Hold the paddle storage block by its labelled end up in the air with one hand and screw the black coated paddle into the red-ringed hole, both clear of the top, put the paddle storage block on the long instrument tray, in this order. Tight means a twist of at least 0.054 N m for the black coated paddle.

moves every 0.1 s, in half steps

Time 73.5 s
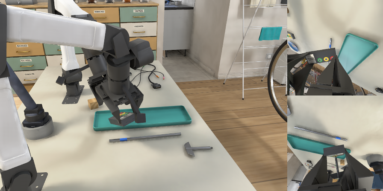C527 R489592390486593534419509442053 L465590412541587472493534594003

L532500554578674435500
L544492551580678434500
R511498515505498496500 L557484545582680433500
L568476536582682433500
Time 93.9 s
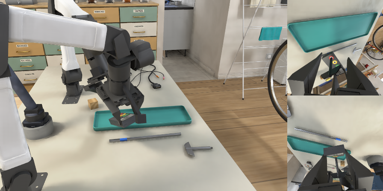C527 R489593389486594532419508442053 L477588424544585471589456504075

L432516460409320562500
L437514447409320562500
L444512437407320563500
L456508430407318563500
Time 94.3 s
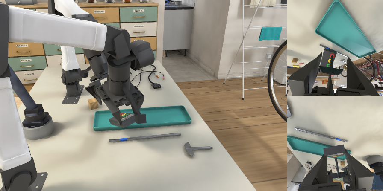C527 R489593389486594532419508442053 L470590419544585471567491574075

L468502422407318563500
L484494420406318563500
L496488421409322562460
L505488432423348554460
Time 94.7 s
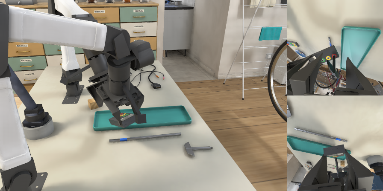C527 R489593389486594532419508442053 L466589411544585471500532595060

L511492449442386541460
L506504478479458516460
L499516507516530491469
L498526531547592468500
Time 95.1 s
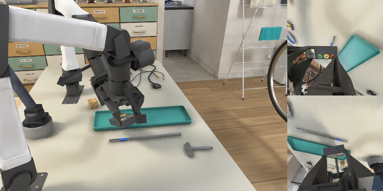C527 R490593389486594532419508442053 L467589409543586472472542586004

L506524543565638454500
L515522554581666445500
L527518560589680439500
L541510558593688437500
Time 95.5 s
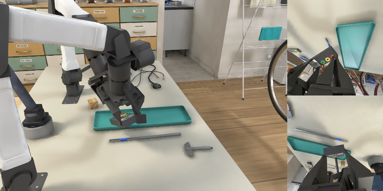C527 R490593389487594532419508442053 L467591415544585472533514593004

L555502555596692436500
L565494544598694435500
L573484531598694435500
L576476515598694435500
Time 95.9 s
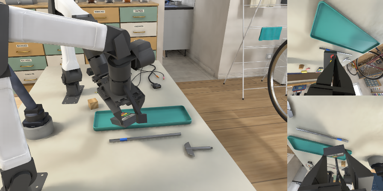C527 R490593389487594533419509442053 L473590422543585471586471542004

L578470498599694432500
L574466480599696432500
L568464466596690434500
L556468458583668441500
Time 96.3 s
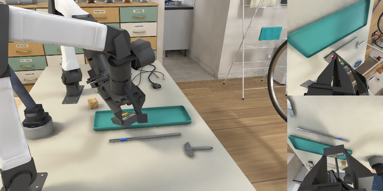C527 R491593390488594533419510442053 L481586422543586472576449459004

L542476455567634453540
L527486466541584469540
L513496479514532487540
L497512499484470507540
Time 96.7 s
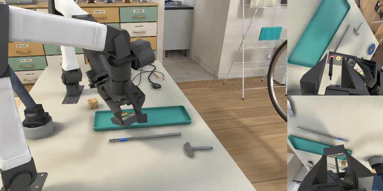C527 R491593390488594533419510442053 L484583419543586471545452425056

L482526514457418527530
L468536521437376541500
L454542520422348552500
L442544512416330557500
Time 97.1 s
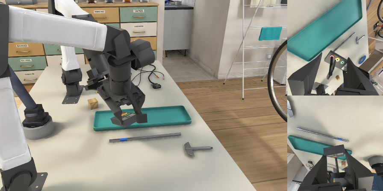C527 R491593390488594533419510442053 L481586422543585471576448461075

L435544500411322561500
L432540484407318563500
L434534468407314563500
L438526453406314563500
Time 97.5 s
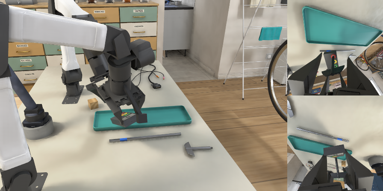C527 R490593390488594533419510442053 L473590422543585471587469539075

L446518441406314563500
L457510432406314563500
L469500424406312563500
L484492420406312563500
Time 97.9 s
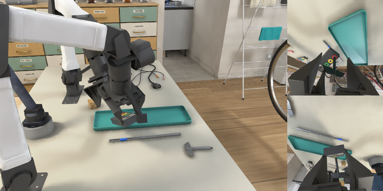C527 R490593390488594533419510442053 L467591415543585471538512592075

L498486420407316563460
L508484433421344554460
L511488449441384539460
L506500480478456514462
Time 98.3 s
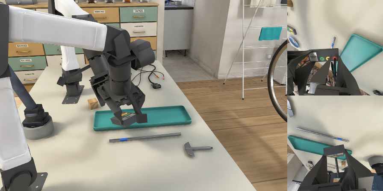C527 R491593390488594533419510442053 L467588407543585470473544586010

L500514511517530488500
L504518529545592467500
L508524547566636451500
L519522557580664443500
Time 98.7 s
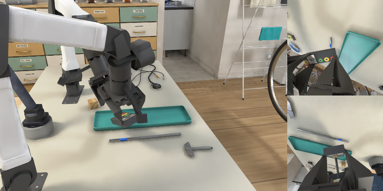C527 R491593389488594532419509442053 L466590411542586472498532595003

L531516561588680437500
L546508556591686434500
L559498550593692433500
L572488538593694433500
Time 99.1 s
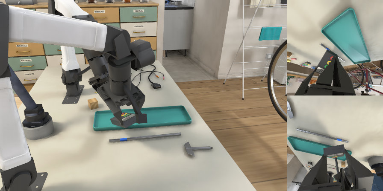C527 R490593389487594532419509442053 L469592420542586473566491575003

L580480524593694433500
L583472505593696433500
L585466489593696433500
L580462469593696433500
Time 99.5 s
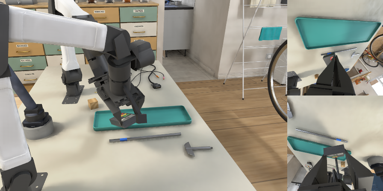C527 R490593389487594532419508442053 L477589424542586473590456500003

L573460457590688436500
L556468454573654446500
hold
L525486467
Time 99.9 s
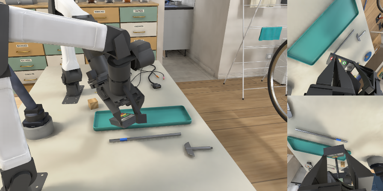C527 R490593389487594532419508442053 L484585421543586472558450435003

hold
L511498480507522490540
L507502486498506496540
L503506492490488502540
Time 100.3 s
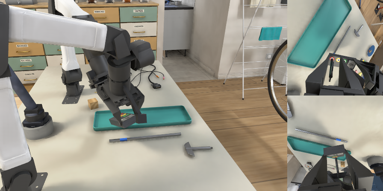C527 R490593389486594532419508441053 L485584419543585471548451427042

L489516505474450516540
L476528515455412531532
L462536519436376543500
L450540515424350551500
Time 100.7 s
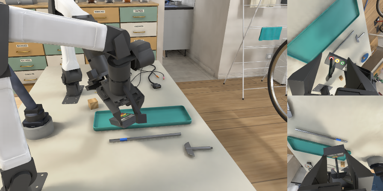C527 R490593389486594532419508441053 L483586421544585471570448451075

L440542507416334557500
L434540494410326559500
L432536480408322560500
L435530465409320562500
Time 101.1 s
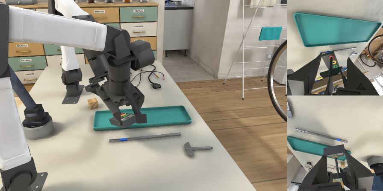C527 R490593389486594532419508441053 L475590423544585471589463524075

L439522450407320563500
L447514438407318563500
L458506429407318563500
L470498421407318563500
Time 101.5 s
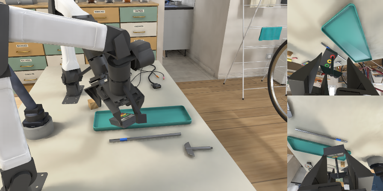C527 R490593389486594532419508441053 L468591417543585471552502585075

L484488420407318563500
L498482420408322560460
L505482432422348552460
L510486448441386539460
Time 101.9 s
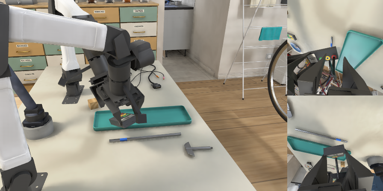C527 R490593389486594532419508441053 L467589409543585471484539591041

L506498478478458514460
L501512506515530489467
L499522533547592468500
L505522546567638453500
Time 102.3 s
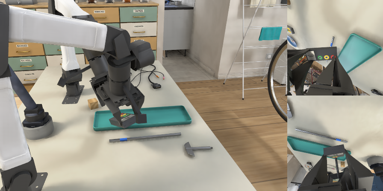C527 R490593389487594531419508442053 L466590409543586472482539591004

L514522557581664445500
L527516562589680439500
L542510560593686437500
L553502555596690436500
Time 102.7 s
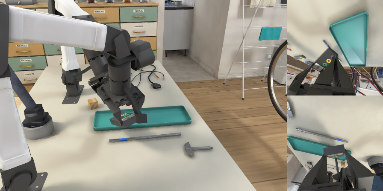C527 R490593389487594532419509442053 L468592417544585471551503586004

L563492544598692435500
L573484531598694435500
L576476515598694435500
L578470498598694435500
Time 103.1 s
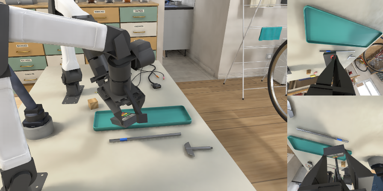C527 R491593389488594532419509442053 L475590423543585471590462522004

L574466480597694433500
L568464466596690434500
L556466458583666441500
L542474457567634453540
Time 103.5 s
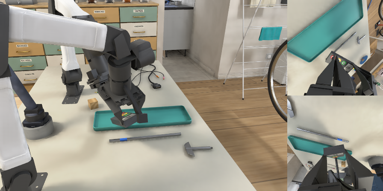C527 R491593389488594533419510442053 L483586421542586471565449443004

L527484466541584469540
L513494481514532487540
L496510502484470507540
L481522517458416525530
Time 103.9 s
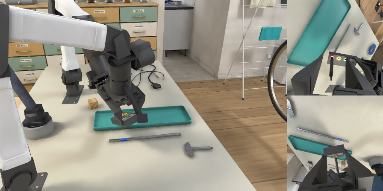C527 R491593389488594533419510442053 L484584419543586471548451427075

L466532522437374541500
L454538520424346551500
L444540512416330557500
L436540500410322559500
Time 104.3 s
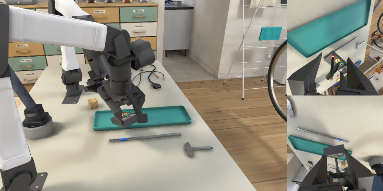C527 R491593389488594533419510442053 L479588422543586471585451479075

L434536483408316560500
L434530470407314561500
L440522454405312562500
L448514442405312562500
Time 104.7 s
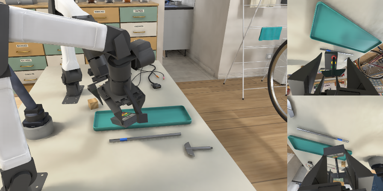C527 R491593389488594533419510442053 L471591421543586471580479557075

L460506430405312562500
L472496423405312562500
L486488419406312563500
L500482421408316560460
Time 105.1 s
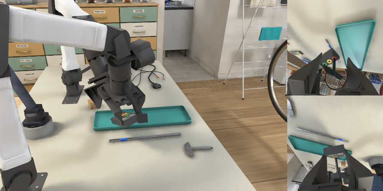C527 R491593389488594533419510442053 L466591413543586471520523595075

L510480432420342552460
L513484451441382539460
L509496481478454514460
L504510509515528489467
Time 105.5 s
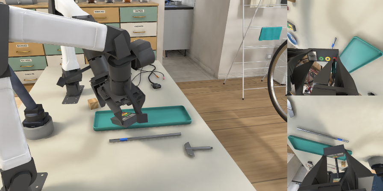C527 R491593389488594532419510442053 L467589407543586471468544584005

L502520534546592466500
L508522547566636451500
L519520557580664443500
L532514562588680437500
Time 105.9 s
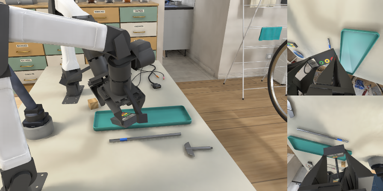C527 R491593389488594532419509442053 L466592413542586472515524596003

L547506558591686434500
L559496550593690433500
L572488538593692433500
L580478524593694433500
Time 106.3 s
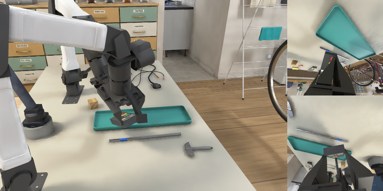C527 R490593389487594532419509442053 L470592422542587473578481560003

L584470507593694433500
L585464489593696433500
L581460471593696433500
L573458457589690435500
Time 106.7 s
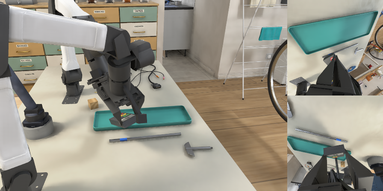C527 R490593389487594532419508441053 L479588424542586473585452479003

L557466455573654446500
L541476458550612460500
L527484466
hold
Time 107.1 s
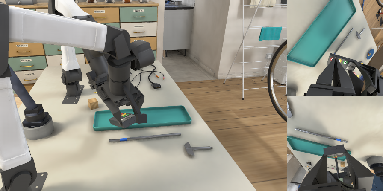C527 R490593389486594532420508441053 L484585420543586473553452430003

L511496480507522490540
L507500486498506496540
L501504493490488502540
L489514505472450517537
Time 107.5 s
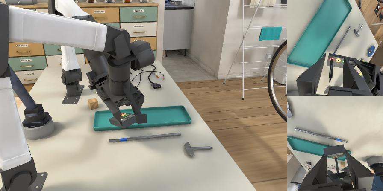C527 R490593389486594532420508441053 L485584419543585472549451428065

L478524514452410530500
L463532516435376542500
L452538515421350550500
L441540504415334555500
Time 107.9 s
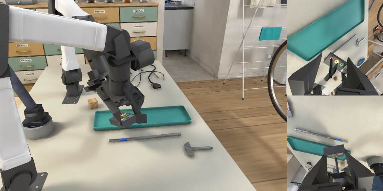C527 R490593389486594532420508441053 L481587422543585472579449467075

L435538491410326559500
L433534477408322560500
L436528463407320561500
L441520450407318561500
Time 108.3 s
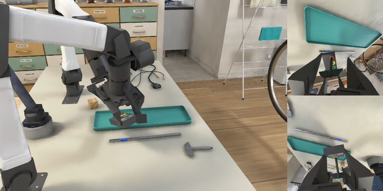C527 R490593389486594532420508441053 L473591422543585472586471542075

L447512438405318562500
L459504426405318562500
L472496421405318562500
L485488417407318561500
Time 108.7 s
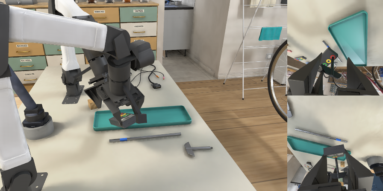C527 R490593389486594532420508441053 L467592415543585471536513593075

L498482420408322560460
L507480431422348552460
L511484449441386539460
L507496477478458514460
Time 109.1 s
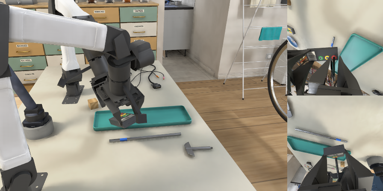C527 R490593389486594532420508441053 L467589408543585471472543586013

L501508506515532489476
L500518530545594469500
L505520546567638453500
L515520559581666445500
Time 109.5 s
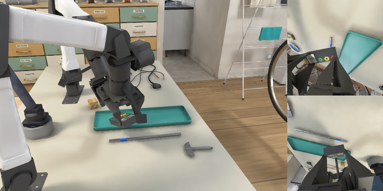C527 R490593389486594532419508441053 L466591411543586472497532595004

L527514562589680439500
L543506562592688436500
L555498555594690435500
L566490545596692434500
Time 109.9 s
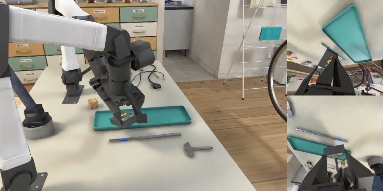C527 R490593389487594532420509441053 L470592419543586471566492575004

L573482531597692433500
L576474515597694433500
L578468498597694433500
L576464480597694433500
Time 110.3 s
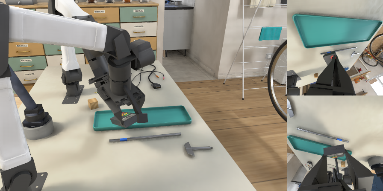C527 R491593389488594532420510441053 L477589423543586471590455501004

L570462465596690434500
L556464458583668441500
L542472457566634451540
L528482468541584469540
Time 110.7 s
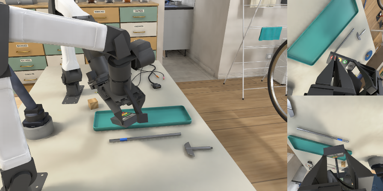C527 R491593389488594533420510441053 L484585420542586471555451432016

L516494482513532485540
L498508501484470507540
L483522516458416525530
L468532523437374541500
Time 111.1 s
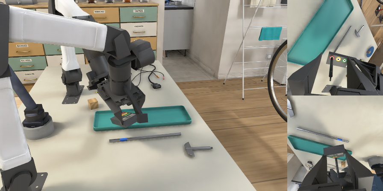C527 R491593389488594533420510441053 L484585420543586471556450434075

L455538522424346551500
L445540513416330557500
L439538501410322559500
L435534482407316561500
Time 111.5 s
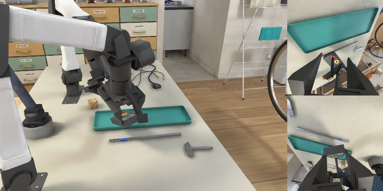C527 R491593389488594533420510441053 L478589423543586471589455499075

L435530467407314561500
L440522452406312563500
L447514440406312563500
L460504428406312563500
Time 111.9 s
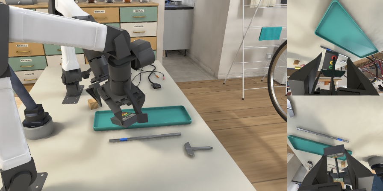C527 R491593389488594533420510441053 L470592419543586471569490572075

L472496421406312563500
L485486417406312563500
L500480419407316561460
L509480431420342552460
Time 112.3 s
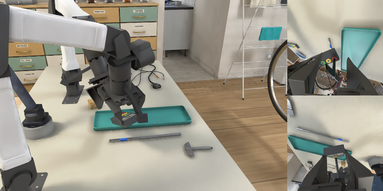C527 R491593389488594532420510441053 L466591411543586471501532595062

L514482448441382539460
L509494476476452515460
L503508503511522491467
L501518528540580472500
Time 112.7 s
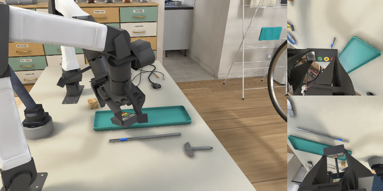C527 R491593389488594532420510441053 L466590408542586472471542586003

L507520541559620456500
L515518550571646447500
L524516555577662442500
L539508555581670440500
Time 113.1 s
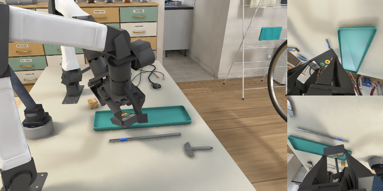C527 R491593389488594532419509441053 L466592415542586472526518595003

L550502550583674440500
L562494541584674437500
L570486530584676437500
L575478517584678437500
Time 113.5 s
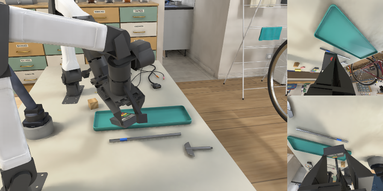C527 R490593389487594532419509441053 L471592422542587473580479555003

L579472505584678437500
L578466490584678437500
L576462475585678439500
L570460460585678439500
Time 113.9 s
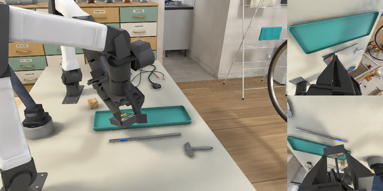C527 R490593389487594532420508441053 L479589423542586473586452481003

L561462449581672440500
L546468451564640452500
L533478457546602465500
hold
